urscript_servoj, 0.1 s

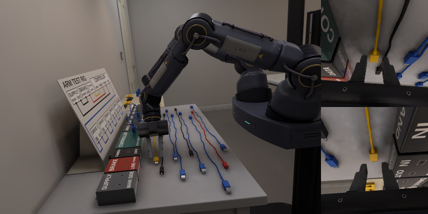R joints 7 57 -19 74 -55 46 -70, 561 -478 43, 2 -57 -82, 100 3 0, 27. L joints -19 71 -2 73 -53 71 -37, 541 134 23, -1 57 -82, -100 -2 0, 27. Torso joints 536. Base. Camera 505 812 371, 0 -97 -25, -99 2 -10
servoj([0.1236, 0.9869, -0.3305, 1.2968, -0.9518, 0.8032, -1.2140]) # right
rq_move(193) # right
servoj([-0.3328, 1.2387, -0.0342, 1.2656, -0.9188, 1.2418, -0.6409]) # left
rq_move(193) # left
set_torso([0.536])
set_base([0.000, 0.000, 0.0000])

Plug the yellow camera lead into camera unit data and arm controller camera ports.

servoj([0.1321, 1.0299, -0.3399, 1.2862, -0.9626, 0.7742, -1.1849]) # right
servoj([-0.3325, 1.2566, -0.0393, 1.2644, -0.9268, 1.2246, -0.6308]) # left
